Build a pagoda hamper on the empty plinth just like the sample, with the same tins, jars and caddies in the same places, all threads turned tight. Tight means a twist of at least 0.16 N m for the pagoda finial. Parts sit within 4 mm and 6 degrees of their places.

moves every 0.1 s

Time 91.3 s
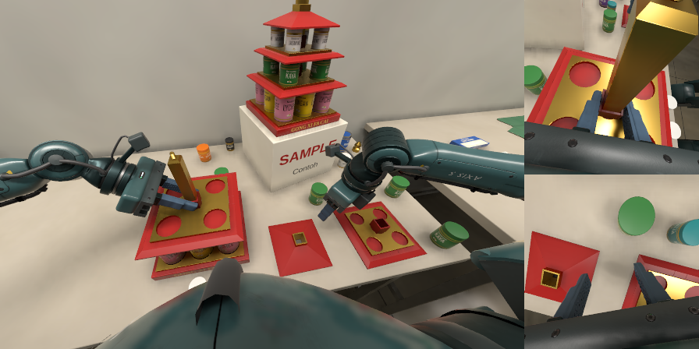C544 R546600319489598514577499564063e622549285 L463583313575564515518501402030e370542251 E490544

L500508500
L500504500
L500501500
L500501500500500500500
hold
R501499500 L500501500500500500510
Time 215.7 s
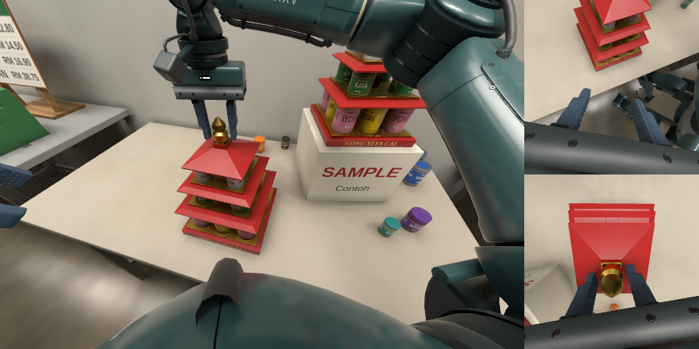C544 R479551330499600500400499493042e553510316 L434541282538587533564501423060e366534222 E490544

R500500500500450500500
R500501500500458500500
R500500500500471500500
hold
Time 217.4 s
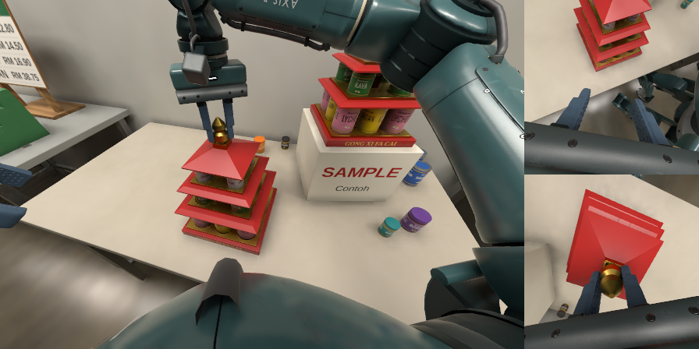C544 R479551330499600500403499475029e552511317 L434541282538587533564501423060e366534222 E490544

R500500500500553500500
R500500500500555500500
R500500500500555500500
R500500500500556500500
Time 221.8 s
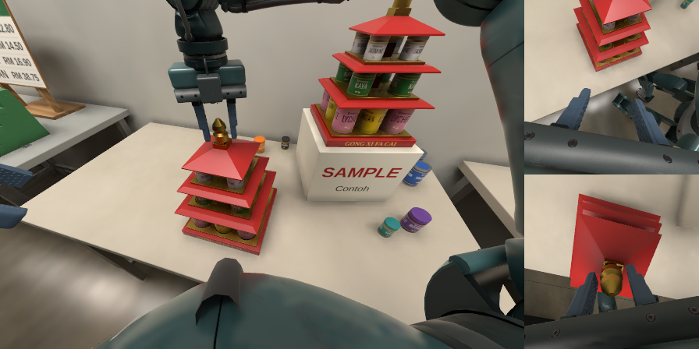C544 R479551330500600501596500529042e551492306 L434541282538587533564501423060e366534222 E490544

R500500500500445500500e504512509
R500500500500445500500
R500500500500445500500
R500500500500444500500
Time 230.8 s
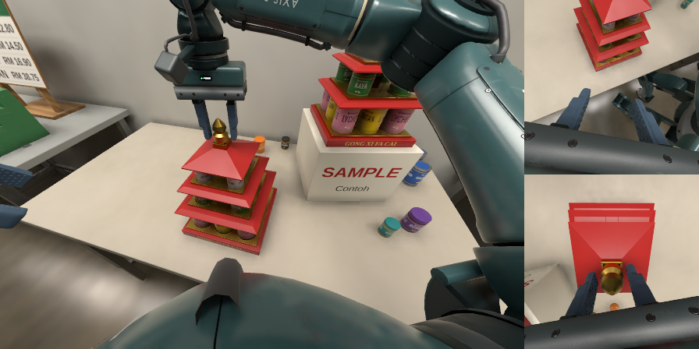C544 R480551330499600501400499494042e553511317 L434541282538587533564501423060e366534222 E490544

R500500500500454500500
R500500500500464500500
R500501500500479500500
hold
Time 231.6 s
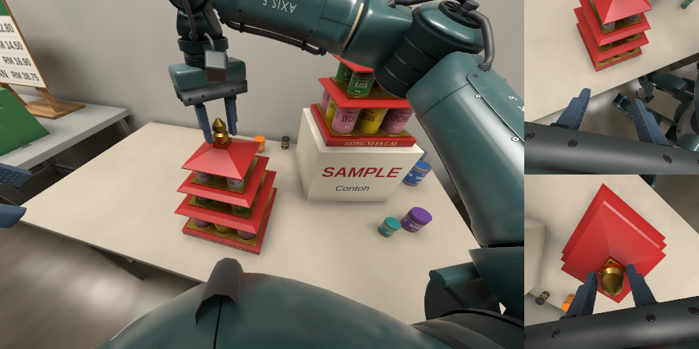C544 R480551330499600500417500444042e552514318 L434541282538587533564501423060e366534222 E490544

hold
hold
hold
R501500501500503500500
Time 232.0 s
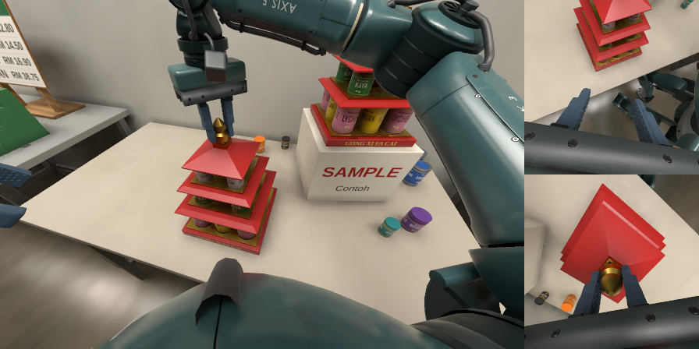C544 R479551330499600500418499443029e552514318 L434541282538587533564501423060e366534222 E490544

R501500501500514500500
R501500500500527500500
R501500500500541500500e501491497
R500500500500551500500
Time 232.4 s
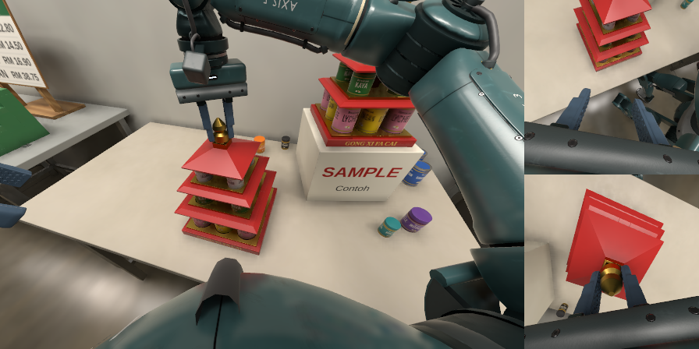C544 R479551330499600500403499476029e552512317 L434541282538587533564501423060e366534222 E490544

R500500500500555500500
R500500500500555500500
R500500500500555500500e501487494
R500500501500555500500
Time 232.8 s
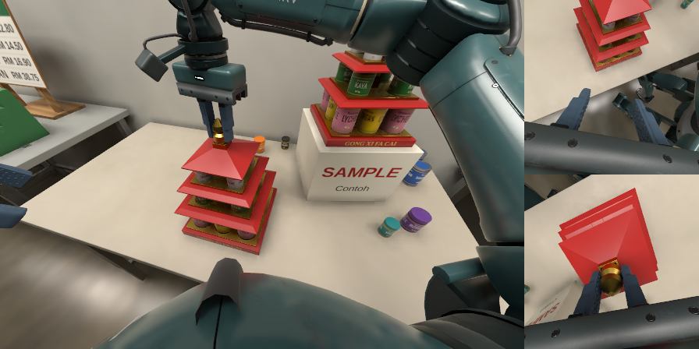C544 R479551330499600500415499552029e553508315 L434541282538587533564501423060e366534222 E490544

R500500501500555500500
R500500501500555500500
R500500501500556500500
R500500501500556500500
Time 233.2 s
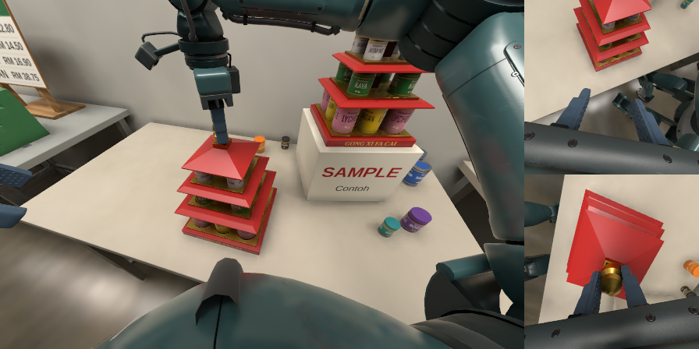C544 R479552330499600500478500598029e553503313 L434541282538587533564501423060e366534222 E490544

R500500501500555500500
R500500501500555500500e498486491
R500500501500556499500
R500500501500556499500
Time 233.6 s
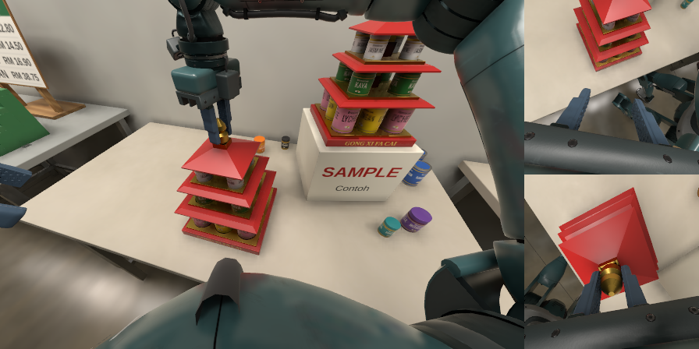C544 R479551330499600500554500584029e552498310 L434541282538587533564501423060e366534222 E490544

R500500501500556500500
R500500501500555500500
R500500501500555500500e496485489
R500500501500556500500
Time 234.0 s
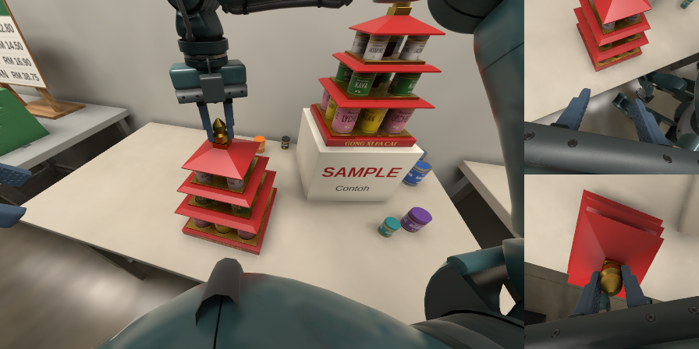C544 R479551330499600500598501519028e551493306 L434541282538587533564501423060e366534222 E490544

R500500501500555499500
R501500501500555499500
R501500501500555499500
R501500501500556499500
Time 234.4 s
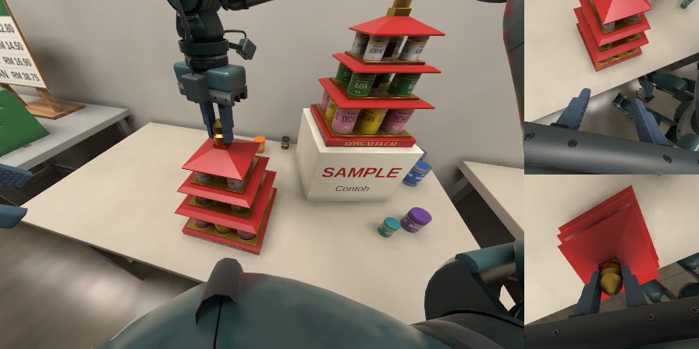C544 R479552330499600500582501443028e549488301 L434541282538587533564501423060e366534222 E490544

R501500501500555499500
R501500501500553499500e489487483
R501500501500547499500
R501500501500536499500
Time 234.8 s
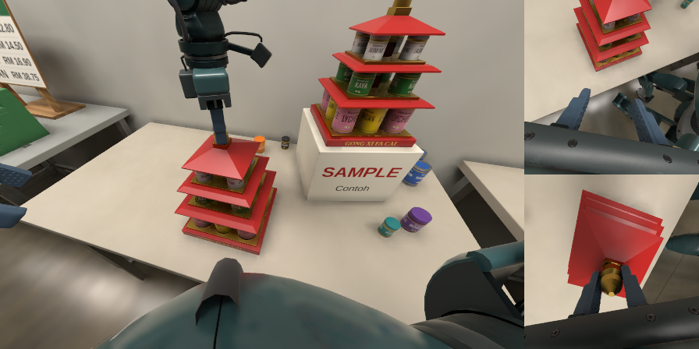C544 R479551330499600501520501402028e546483295 L434541282538587533564501423060e366534222 E490544

R501499501500520499500
hold
hold
R501499501500500500513
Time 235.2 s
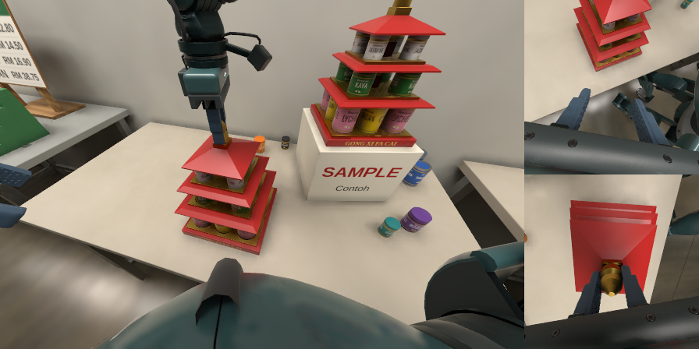C544 R479551330499600501502501400028e544481294 L434541282538587533564501423060e366534222 E490544

hold
hold
hold
R500501499499497499500
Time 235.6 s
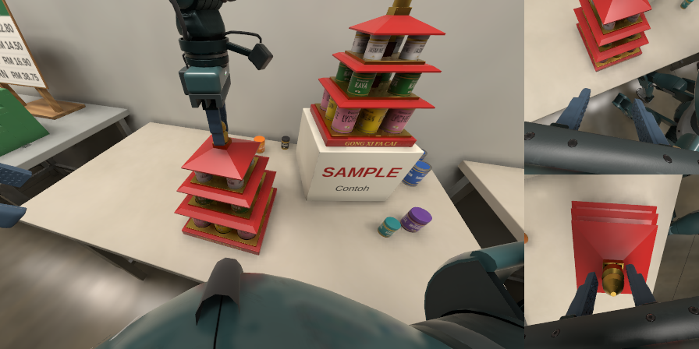C544 R480551330499600501502501400041e544481294 L434541282538587533564501423060e366534222 E490544

R500500499499486499500
R500500500500473500500
R500500501500460501500
R500500500500450500500
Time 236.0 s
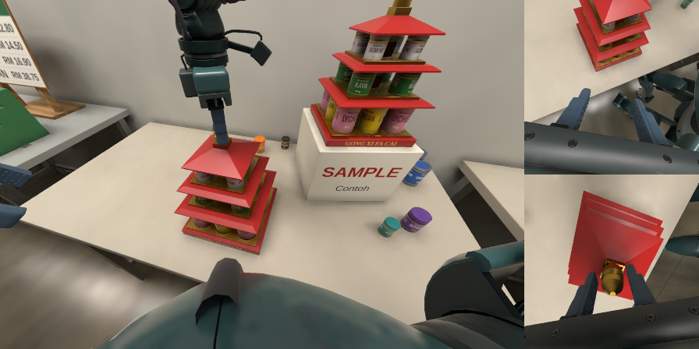C544 R480551330499600500537500407041e546484297 L434541282538587533564501423060e366534222 E490544

R500500500500445500500
R500500500500445500500
R500500500500445500500e507511512
R500500500500445501500
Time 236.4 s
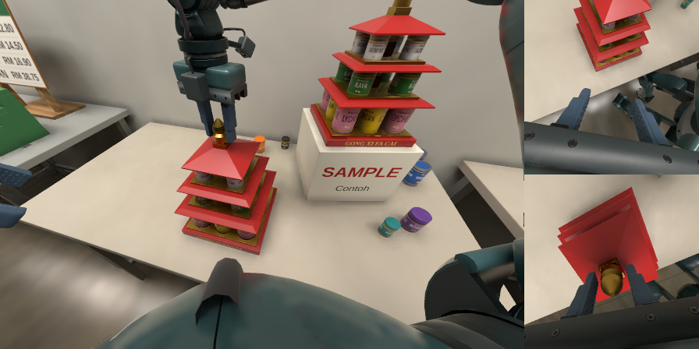C544 R480551330500600500592500461041e549489303 L434541282538587533564501423060e366534222 E490544

R500500500500445501500
R500500500500445500500
R500500500500445500500e503511508
R500500500500445500500
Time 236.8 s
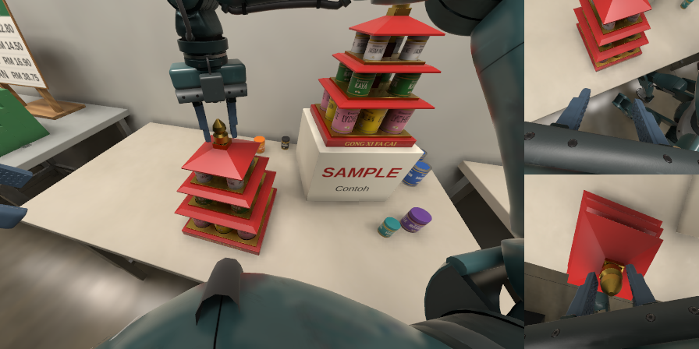C544 R479551330500600500592500539041e551495307 L434541282538587533564501423060e366534222 E490544

R500500500500445500500
R500500500500445500500
R500501500500444501500
R500501500500445500500e502510507
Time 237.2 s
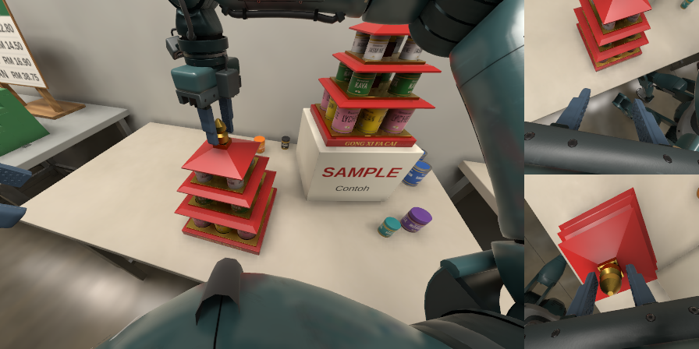C544 R480551330499600500536500593041e553500311 L434541282538587533564501423060e366534222 E490544

R500500500500445500500
R500500500500444500500
R500500500500445500500
R500500500500445500500
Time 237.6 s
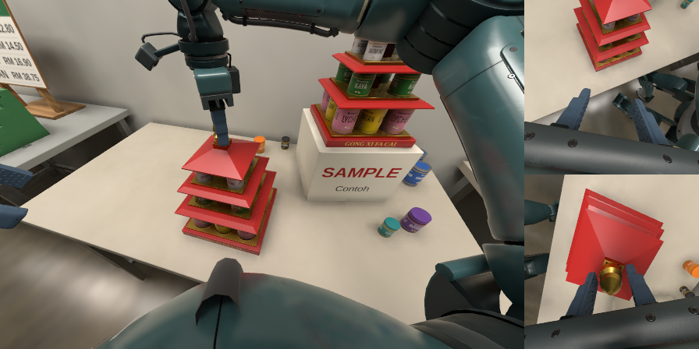C544 R480552330499600500458499591041e553505314 L434541282538587533564501423060e366534222 E490544

R500500500500445500500e500509504
R500500501500445500500
R500500500500445500500
R500500500500445500500
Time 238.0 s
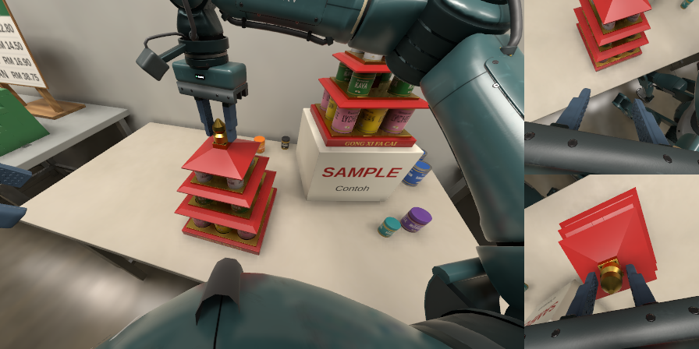C544 R480551330499600501406499533041e553509316 L434541282538587533564501423060e366534222 E490544

R500500500500445500500e500507503
R500500500500446500500
R500500500500453500500
R500500500500464500500
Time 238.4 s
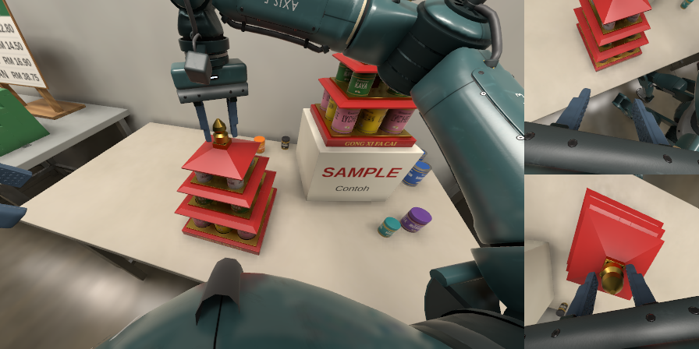C544 R480551330499600500409499460041e552513318 L434541282538587533564501423060e366534222 E490544

R500500500500480500500
R500500500500493500500
hold
hold
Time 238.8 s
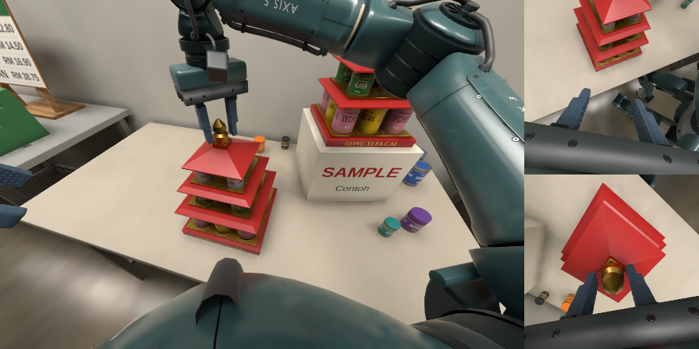C544 R480551330499600500417499444041e552514318 L434541282538587533564501423060e366534222 E490544

R500500500500500500474
hold
hold
hold
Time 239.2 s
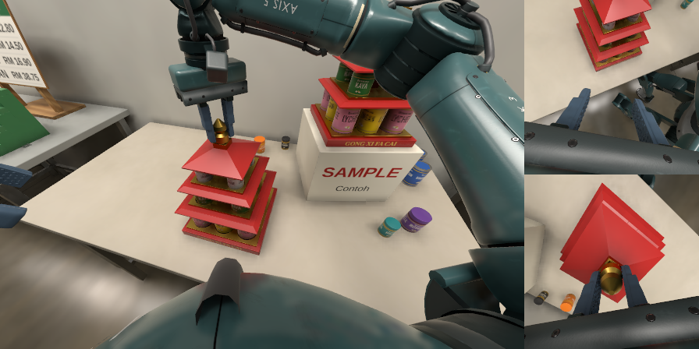C544 R479551330499600500418499443029e552514318 L434541282538587533564501423060e366534222 E490544

R501500501500503499500
R501500501500514499500
R501500501500528500500
R501500501500543500500
